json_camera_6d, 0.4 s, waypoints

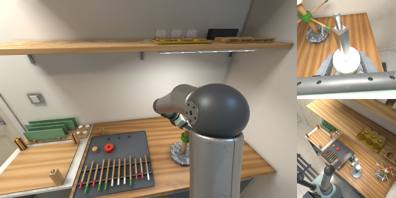R 228 144 674, 76 49 43, 15 50 -85, 58. Base. Head -9 30. Camera 724, 0 -86 -51
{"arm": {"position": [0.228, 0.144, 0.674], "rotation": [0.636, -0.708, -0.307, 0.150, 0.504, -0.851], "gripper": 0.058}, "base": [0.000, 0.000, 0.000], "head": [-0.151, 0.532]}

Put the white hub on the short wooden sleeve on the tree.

{"arm": {"position": [0.229, 0.145, 0.674], "rotation": [0.637, -0.708, -0.305, 0.151, 0.503, -0.851], "gripper": 0.078}, "base": [0.000, 0.000, 0.000], "head": [-0.151, 0.532]}
